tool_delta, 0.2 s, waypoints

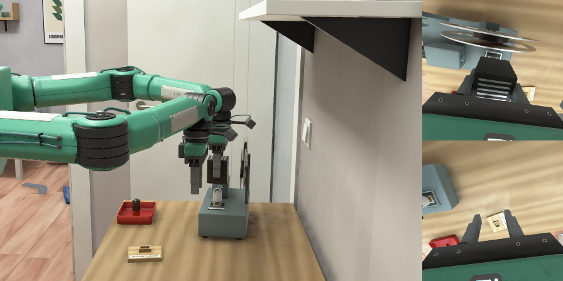R -32 412 1350, 0 100 0, -11 0 -99, 46. L 26 420 1539, -1 100 0, -12 0 -99, 58. Base. Camera 1414, 0 21 98, 100 -1 0

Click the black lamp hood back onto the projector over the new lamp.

R501499500500500500500 L501501530500500500490 B500500500
